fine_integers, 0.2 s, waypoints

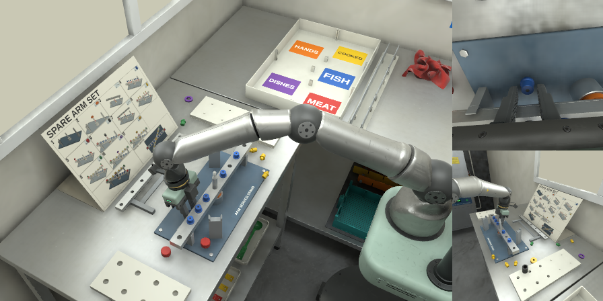R 621 288 33, -26 0 -97, 0 -100 0, 28. Camera 180 891 1089, 32 -60 -73, -88 -48 0
62137,28795,3306,31130,-38,-4050,2769

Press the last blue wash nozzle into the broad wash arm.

62035,28797,2837,31137,-52,-4035,2769
